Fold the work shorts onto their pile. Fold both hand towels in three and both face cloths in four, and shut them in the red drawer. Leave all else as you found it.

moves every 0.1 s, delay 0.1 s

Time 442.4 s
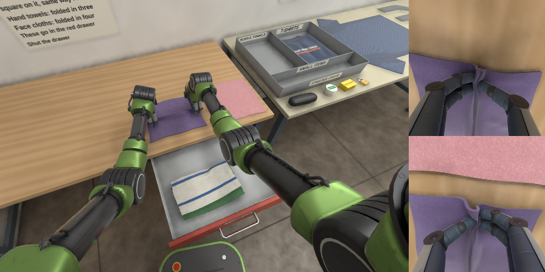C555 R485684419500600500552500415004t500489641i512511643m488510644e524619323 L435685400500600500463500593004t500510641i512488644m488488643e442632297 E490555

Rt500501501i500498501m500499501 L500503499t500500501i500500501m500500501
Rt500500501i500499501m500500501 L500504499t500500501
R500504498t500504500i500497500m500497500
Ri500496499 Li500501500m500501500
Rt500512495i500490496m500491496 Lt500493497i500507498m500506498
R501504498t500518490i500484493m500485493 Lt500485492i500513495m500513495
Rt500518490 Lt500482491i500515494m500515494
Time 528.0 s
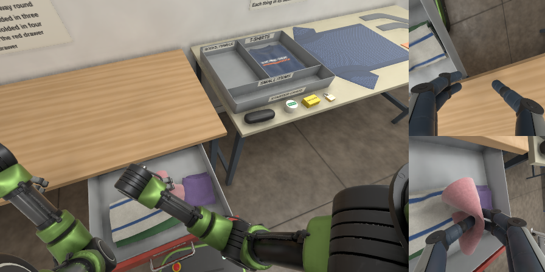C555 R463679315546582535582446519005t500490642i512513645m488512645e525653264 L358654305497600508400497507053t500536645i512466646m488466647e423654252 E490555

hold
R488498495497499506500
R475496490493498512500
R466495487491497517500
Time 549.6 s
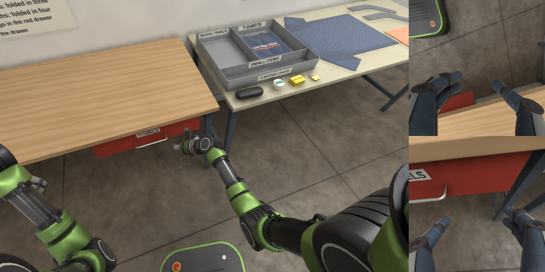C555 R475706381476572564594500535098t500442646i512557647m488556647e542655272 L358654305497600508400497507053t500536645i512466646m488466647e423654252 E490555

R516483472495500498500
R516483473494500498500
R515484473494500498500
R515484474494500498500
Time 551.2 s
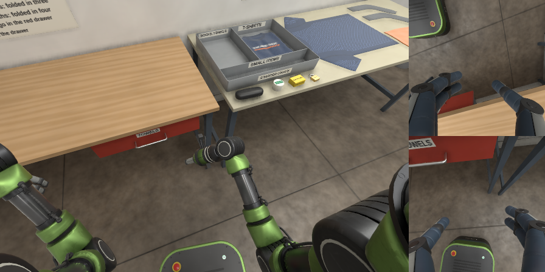C555 R495685349484590541594500535100t500441646i512558647m488558646e550658254 L358654305497600508400497507053t500536645i512466646m488466647e423654252 E490555

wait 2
R501499499
hold
E507497
E529488
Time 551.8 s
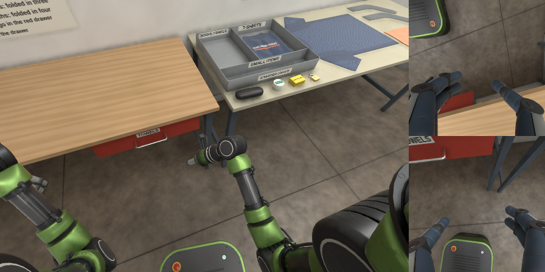C555 R496684347485590540594500535100t500441646i512558647m488558646e550658254 L358654305497600508400497507053t500536645i512466646m488466647e423654252 E490555

E562475
E595462
E620452
E632447
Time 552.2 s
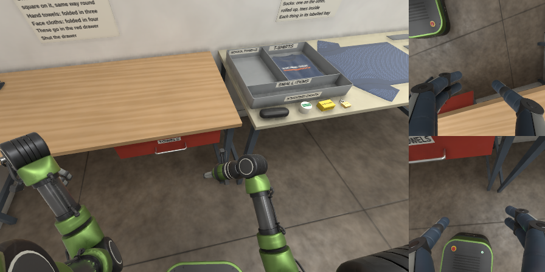C549 R527686342496590543600500509100t500441646i512558647m488558646e554660237 L383656339499600508406497534053t500536645i512466646m488466647e432656270 E506549

E628448
E609456
E577469
hold
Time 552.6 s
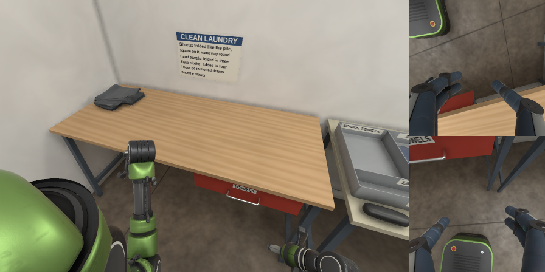C536 R580691310518590539590500457100t500441646i512558647m488558646e551665206 L454660380504600508436497577053t500536645i512466646m488466647e461661296 E536536

hold
hold
hold
hold
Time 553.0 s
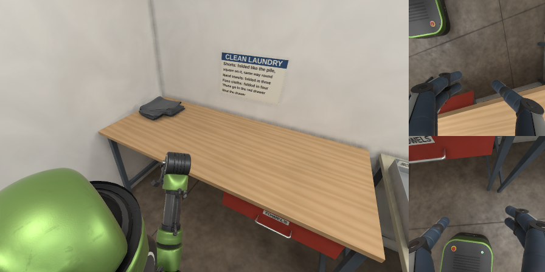C534 R588692301522590537586500448100t500441646i512558647m488558646e548665200 L469661383504600507444497583053t500536645i512466646m488466647e468662299 E542534

hold
hold
hold
hold
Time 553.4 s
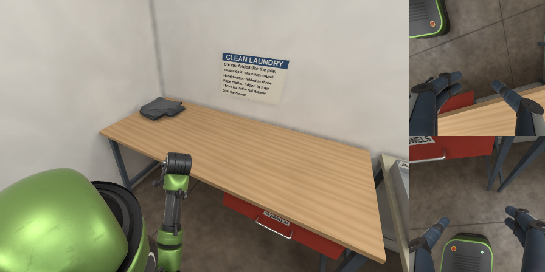C534 R588692301522590537586500448100t500441646i512558647m488558646e548665200 L469661383504600507444497583053t500536645i512466646m488466647e468662299 E542534

hold
hold
hold
hold
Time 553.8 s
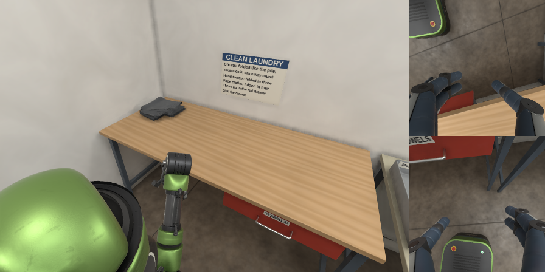C534 R588692301522590537586500448100t500441646i512558647m488558646e548665200 L469661383504600507444497583053t500536645i512466646m488466647e468662299 E542534

done
